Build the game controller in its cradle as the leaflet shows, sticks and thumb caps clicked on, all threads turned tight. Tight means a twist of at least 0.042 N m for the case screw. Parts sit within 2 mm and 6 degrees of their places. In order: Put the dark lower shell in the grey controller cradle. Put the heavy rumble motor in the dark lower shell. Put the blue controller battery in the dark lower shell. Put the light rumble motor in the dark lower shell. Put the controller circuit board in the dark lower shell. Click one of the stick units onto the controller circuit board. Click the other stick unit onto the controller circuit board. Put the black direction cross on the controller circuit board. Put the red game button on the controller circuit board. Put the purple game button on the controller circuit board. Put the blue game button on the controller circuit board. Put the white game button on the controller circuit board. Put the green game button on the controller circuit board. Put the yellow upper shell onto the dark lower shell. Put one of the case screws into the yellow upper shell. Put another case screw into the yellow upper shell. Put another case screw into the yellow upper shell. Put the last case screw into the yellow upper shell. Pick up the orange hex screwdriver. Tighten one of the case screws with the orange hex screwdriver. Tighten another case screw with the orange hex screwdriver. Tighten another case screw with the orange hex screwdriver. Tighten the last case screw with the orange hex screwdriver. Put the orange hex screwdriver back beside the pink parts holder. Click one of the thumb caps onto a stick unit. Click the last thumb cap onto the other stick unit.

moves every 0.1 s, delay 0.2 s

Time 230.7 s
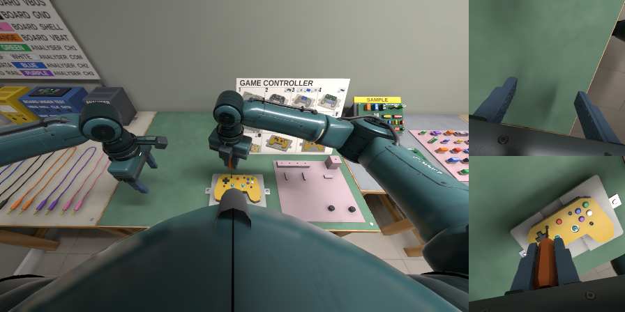C551 R497607326500600501597500477019e570561313 L435606312500600500500500400075e373546270 E500552

R499500500500442500500
R500500500500442500500e502488503
R500499500500443500500
R500500500500443500500
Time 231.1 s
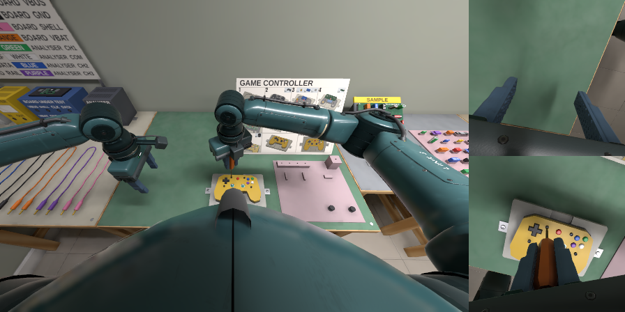C551 R496607326499600500580501560019e571558314 L435606312500600500500500400075e373546270 E500552

R500500500500443500500
R500500500500442500500
R500499500500442500500
R500500500500442500500
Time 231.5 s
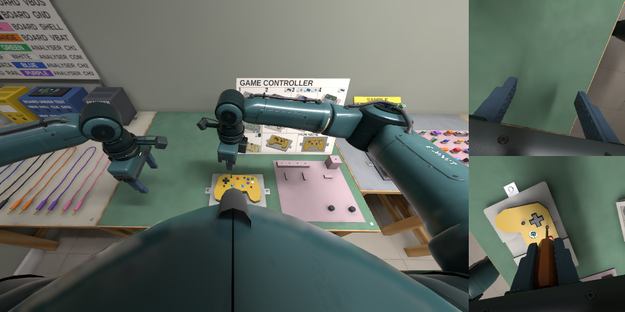C551 R496607326499600499507501600019e571554315 L435606312500600500500500400075e373546270 E500552

R500500500500443500500e499491502
R500500500500443500500
R500499500501442501500
R500500499500442501500
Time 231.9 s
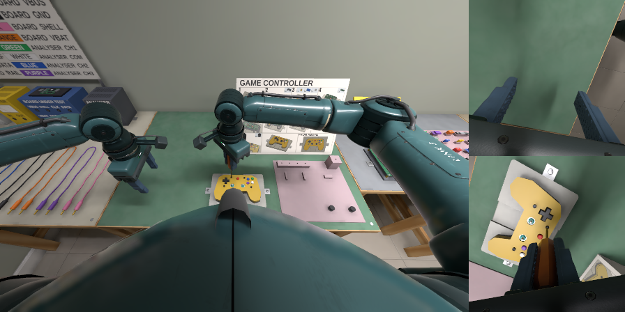C551 R497607326500600498428501569019e571551316 L435606312500600500500500400075e373546270 E500552

R500499500500443500500
R500499500500443500500
R500500500500442500500e500493501
R500501500500446500500
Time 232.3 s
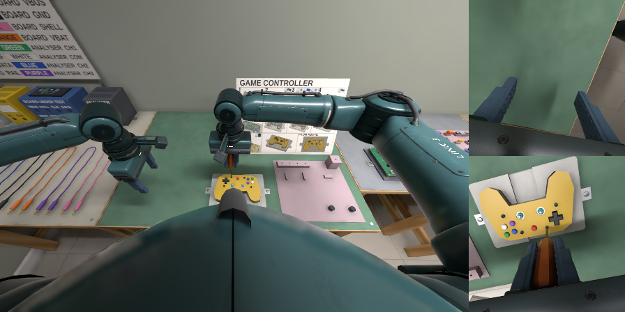C551 R496606326500600498401500489019e571549316 L435606312500600500500500400075e373546270 E500552

R500500500500467500500
R500500500500488500500
hold
hold
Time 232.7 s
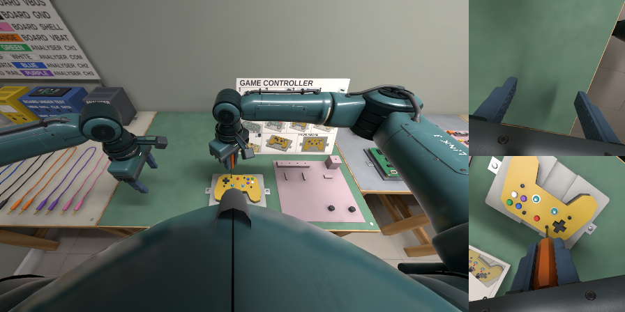C551 R497606326501600498432500426019e570547316 L435606312500600500500500400075e373546270 E500552

R501501500
R501503500
R500505500
R500505500500504500500
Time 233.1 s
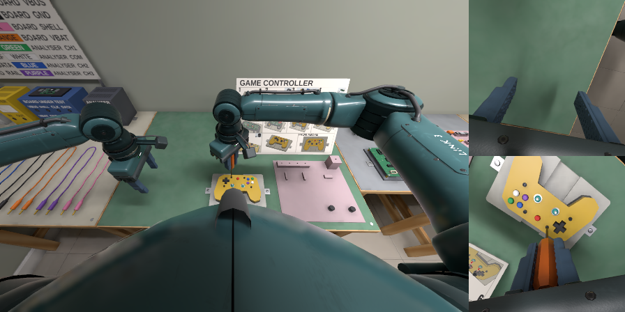C551 R497607326501600498434500425019e570547316 L435606312500600500500500400075e373546270 E500552

R500503500500524500500
R500502500500547500500
R500502500500557500500e502504499
R500502500500559500500
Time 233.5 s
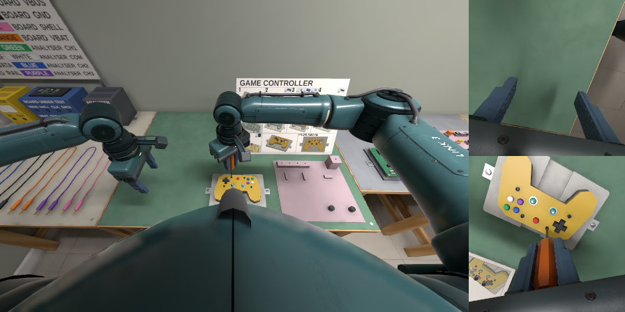C551 R497608326501600498417500444019e570548316 L435606312500600500500500400075e373546270 E500552

R500502500500560500500
R500502500500560500500
R500502500500560500500
R500502500500560500500e501505499
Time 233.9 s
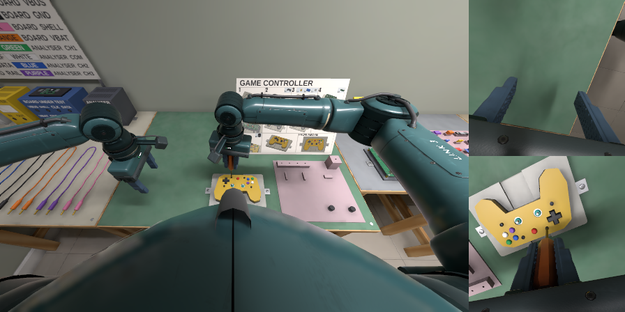C551 R497608326500600498404500529019e571551316 L435606312500600500500500400075e373546270 E500552

R500502500499560500500
R500502500499560500500
R500502500500560500500
R500502500500560500500
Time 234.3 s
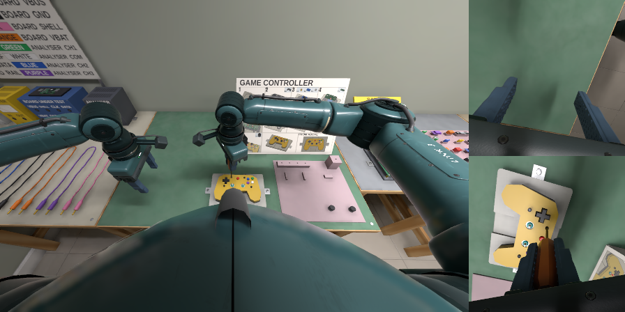C551 R497608326499600499473501596019e571554315 L435606312500600500500500400075e373546270 E500552

R500502500499559500500e500507498
R500502500499559500500
R500502500500560500500
R500502500500560500500
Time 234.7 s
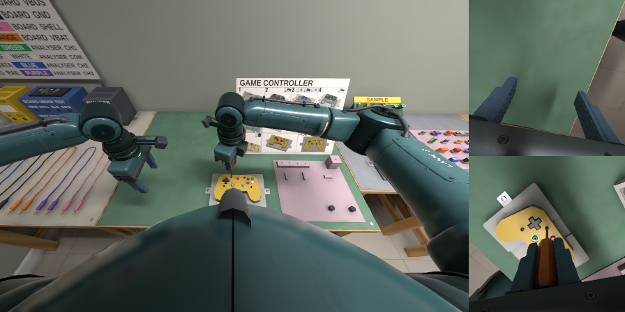C551 R497608326499600500549501587019e571557314 L435606312500600500500500400075e373546270 E500552

R500502500500560500500
R500502500500560500500e498510497
R500502500500560500500
R501502500500559500500
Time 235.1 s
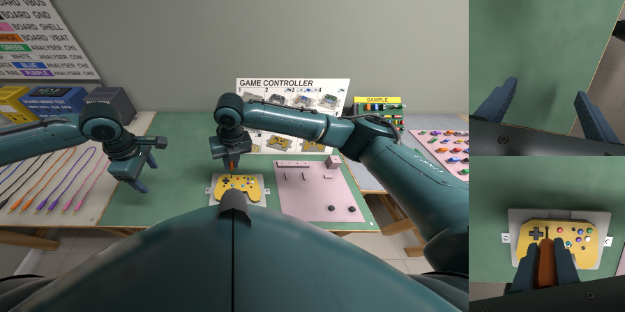C551 R497608326500600501599500516019e570561313 L435606312500600500500500400075e373546270 E500552

R501502500500560501500e498511496
R501502500500560500500e500500500
R500502500500559500500
R500502500500556500500e498506498
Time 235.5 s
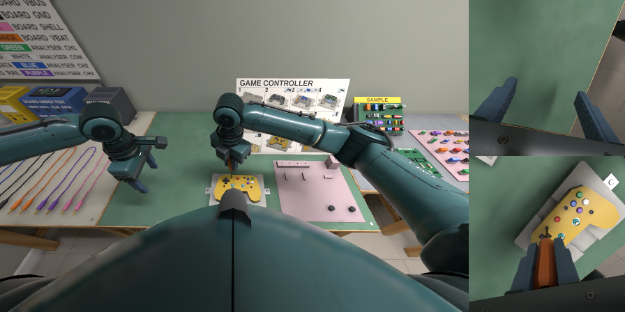C551 R497608326501600501574500433019e569566312 L435606312500600500500500400075e373546270 E500552

R500502500500535500500
hold
R500499500500495500500
R500497500500487500500
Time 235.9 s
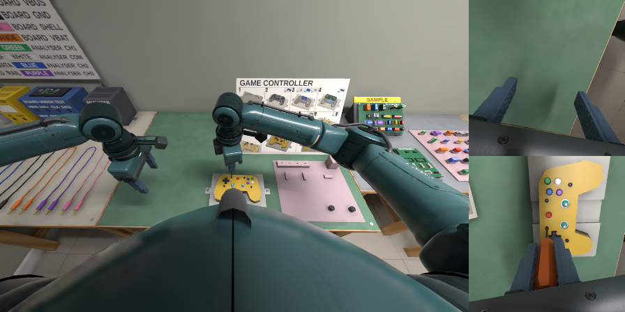C551 R497608326501600500520500402019e568566312 L435606312500600500500500400075e373546270 E500552

R500496500500490500500
hold
hold
hold
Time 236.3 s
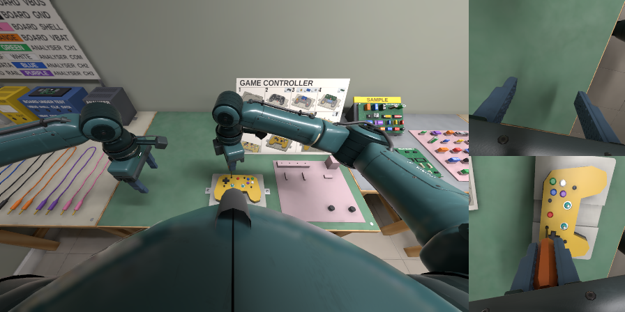C551 R497607326501600500532500405019e569565312 L435606312500600500500500400075e373546270 E500552

R500499500500476500500
R500499500500451500500
R500499501500443500500
R500499501500443500500
R500500500500443500500e505488503
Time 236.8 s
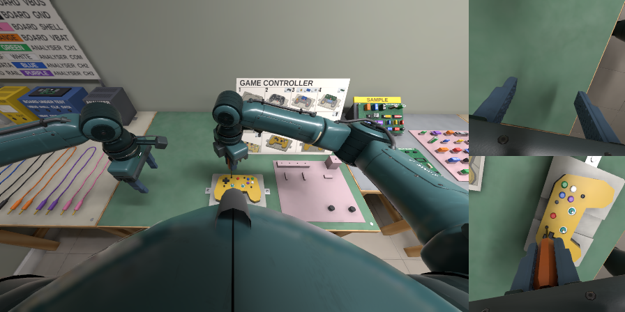C551 R497607326501600501563500423019e569564312 L435606312500600500500500400075e373546270 E500552

R499500500500443500500
R500499500500442500500
R500500500500442500500
R499500500500442500500
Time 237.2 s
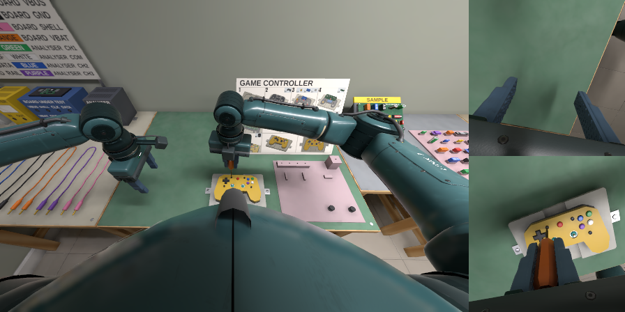C551 R496607326500600501600500509019e571558314 L435606312500600500500500400075e373546270 E500552

R500500500500443500500
R500500500500443500500e502490502
R500499499500442500500
R500499500500442500500
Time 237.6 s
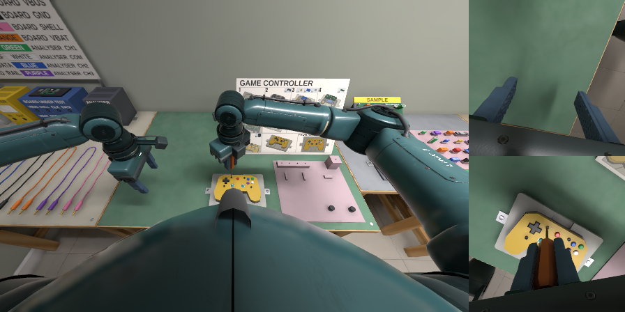C551 R496607326499600500566501575019e571556314 L435606312500600500500500400075e373546270 E500552

R500500500500443500500
R500500500500443500500
R500500500500442500500
R500500500500442500500e499491502
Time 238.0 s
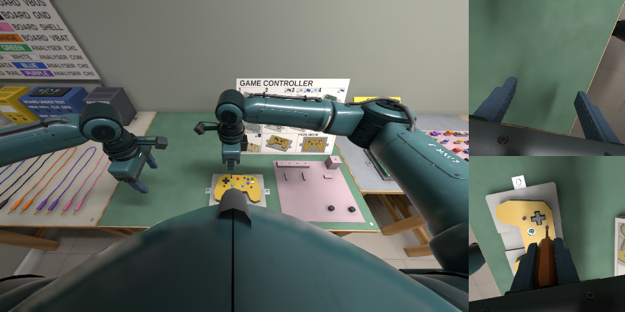C551 R496607326499600499485501599019e572553315 L435606312500600500500500400075e373546270 E500552

R500500500501443500500
R500499500500443500500
R500499500500442500500
R500500500500442500500
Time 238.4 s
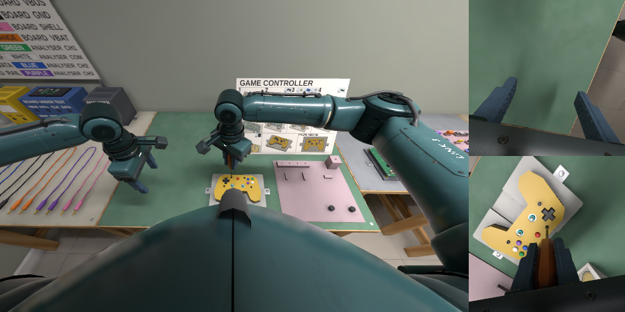C551 R497607326500600498414501552019e571549316 L435606312500600500500500400075e373546270 E500552

R500500499500442501500
R500500500500443501500e500493501
R501500500500447500500
R500499500500466500500
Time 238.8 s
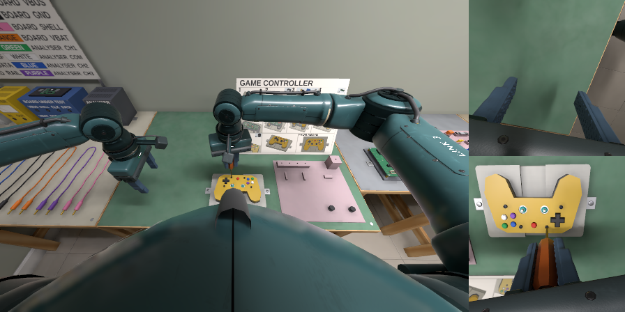C551 R497607326500600498410500457019e571547316 L435606312500600500500500400075e373546270 E500552

R500500500500488500500
hold
R500500500
hold
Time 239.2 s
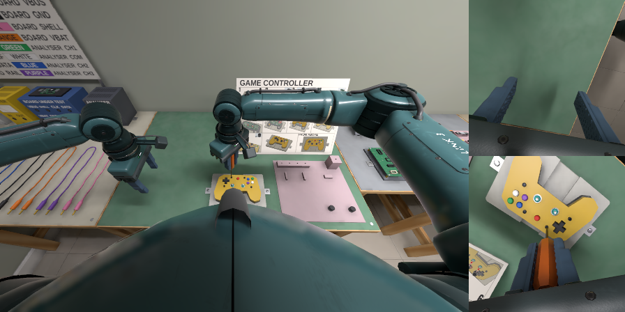C551 R497607326501600498434499425019e570546316 L435606312500600500500500400075e373546270 E500552

R500502500
R500504500
R500505500
R500504500500504500500
R500503500500524500500
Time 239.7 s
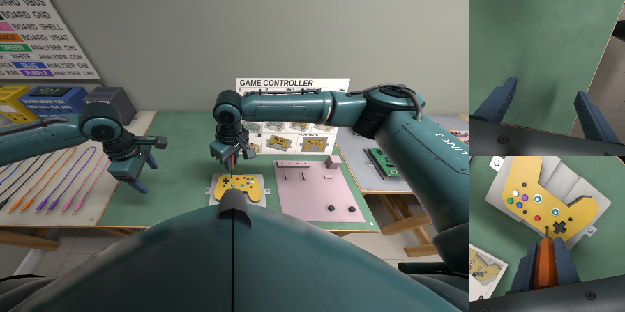C551 R497607326501600498434500425019e570547316 L435606312500600500500500400075e373546270 E500552

R500502500500547500500
R500502500500558500500
R500502500500559500500e502504499
R501502500500559500500
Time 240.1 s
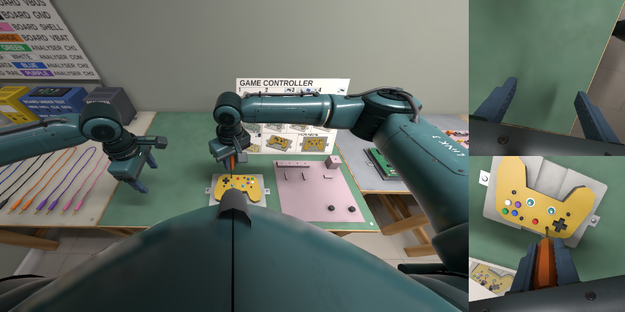C551 R497608326501600498412500453019e570548316 L435606312500600500500500400075e373546270 E500552

R500502500500560500500
R500502500500560500500
R500502500500560500500e501505499
R500502500500560500500
